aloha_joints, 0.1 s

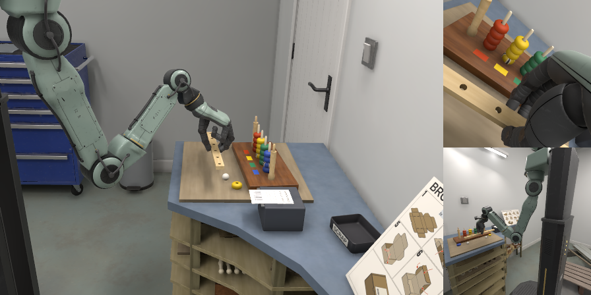R joints -34 12 124 -20 -103 22, 523 241 925, 1 0 -100, 100 3 1, 20, tips 20 36 148, 31 75 150, 8 75 150, -13 52 67. Torso joints 607. Base. Camera 391 -1043 1474, 11 91 -39, 99 -10 4
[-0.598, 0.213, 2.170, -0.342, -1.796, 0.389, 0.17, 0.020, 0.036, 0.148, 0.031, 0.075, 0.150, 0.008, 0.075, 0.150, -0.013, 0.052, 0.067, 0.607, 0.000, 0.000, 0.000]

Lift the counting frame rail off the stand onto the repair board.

[-0.641, 0.100, 2.210, -0.358, -1.744, 0.444, 0.04, 0.022, 0.057, 0.142, 0.029, 0.063, 0.146, 0.007, 0.065, 0.145, -0.013, 0.052, 0.067, 0.607, 0.000, 0.000, 0.000]
